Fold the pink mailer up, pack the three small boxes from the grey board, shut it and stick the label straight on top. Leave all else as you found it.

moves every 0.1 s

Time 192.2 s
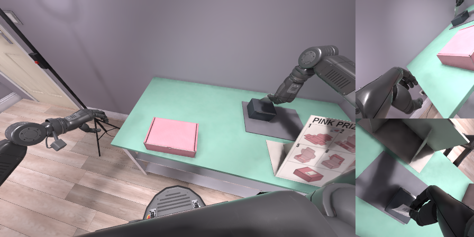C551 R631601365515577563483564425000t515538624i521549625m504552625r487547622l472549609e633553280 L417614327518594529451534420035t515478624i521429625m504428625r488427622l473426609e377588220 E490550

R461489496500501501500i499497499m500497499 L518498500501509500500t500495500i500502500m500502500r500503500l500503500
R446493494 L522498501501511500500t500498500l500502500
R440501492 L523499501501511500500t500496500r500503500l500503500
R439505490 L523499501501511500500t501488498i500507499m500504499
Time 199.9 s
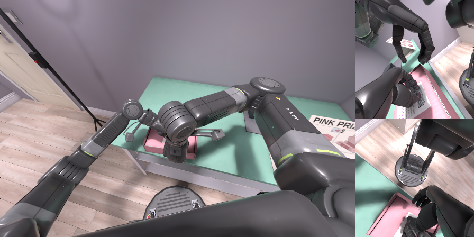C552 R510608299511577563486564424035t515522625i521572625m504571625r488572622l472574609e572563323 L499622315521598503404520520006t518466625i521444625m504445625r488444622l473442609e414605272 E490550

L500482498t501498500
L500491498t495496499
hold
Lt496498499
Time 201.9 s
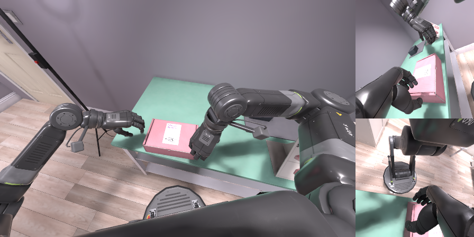C551 R535604298525590536443543430058t515511625i521583625m504583625r488584622l472586609e608563308 L460607315524596514409528468037t515479624i521427625m504427625r488427622l472425609e386596245 E490550

R518500498496509503500t500495500i500504500m500504500r500504500l501501500 L476496500499491499500t500507500i500493500m500493500r500493500l500493500
R518500499495509502500t500497500i500502500m500502500l500502500 L477496500499490499500t500503500i500498500m500498500r500498500l500498500
R518499500495509502500t500496500i500504500m500504500r500504500l500504499 L476496500500490499500t500507500i500494500m500493500r500493500l500493500
R518500499496510503500l500504499 L476496500500491499500t500502500i500498500m500498500r500498500l500498500
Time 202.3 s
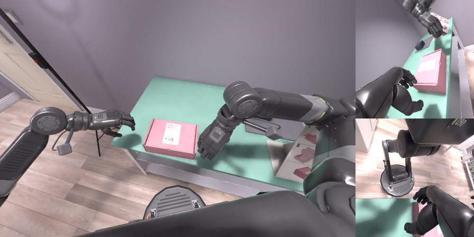C551 R543604297525593526432536436065t515507625i521587625m504587625r487588622l473589609e619562299 L449606315524596517415529456048t515485624i521422625m504422625r488421622l472419610e381592236 E490550

R517500499496510503500t500496500i500504500m500504500r500504500l500504499 L476496500499491499500t500507500i500493500m500493500r500493500l500493500
R517500499496509502500 L478496500499491499500
R511500500498506501500 L486498500500494499500
hold
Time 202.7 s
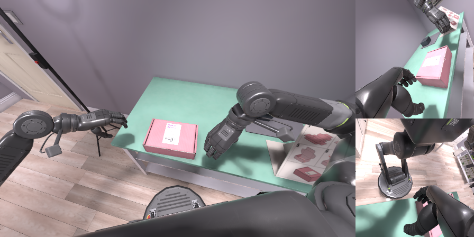C551 R548605297525595520425532442071t515504625i521590625m504590625r487591622l472592608e627560290 L442605315524595518421530447058t515490624i521416625m504416625r488416622l472413610e378588230 E490550

R500499500500500500500
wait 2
L500499500
hold
L499499500
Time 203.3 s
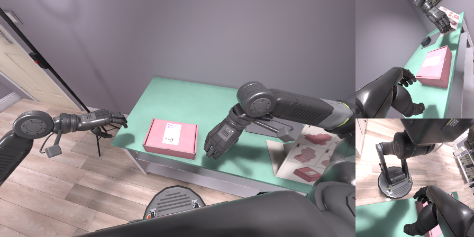C551 R548605296525595520425532442072t515504625i521590625m504590625r487591622l472592608e627560289 L442605315524595518421530447059t515490624i521416625m504416625r488416622l472413610e378588229 E490550

hold
hold
hold
hold
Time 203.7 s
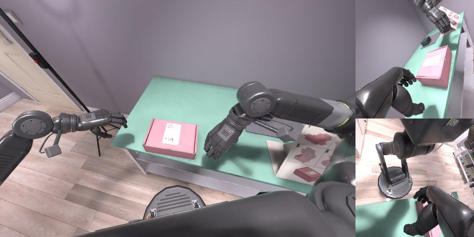C551 R548605296525595520425532442072t515504625i521590625m504590625r487591622l472592608e627560289 L442605315524595518421530447059t515490624i521416625m504416625r488416622l472413610e378588229 E490550

hold
hold
hold
hold
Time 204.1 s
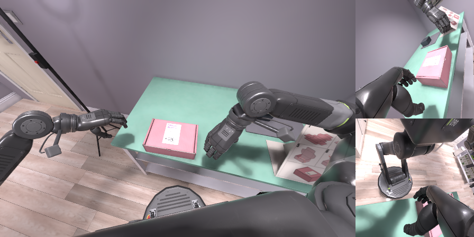C551 R548605296525595520425532442072t515504625i521590625m504590625r487591622l472592608e627560289 L442605315524595518421530447059t515490624i521416625m504416625r488416622l472413610e378588229 E490550

done
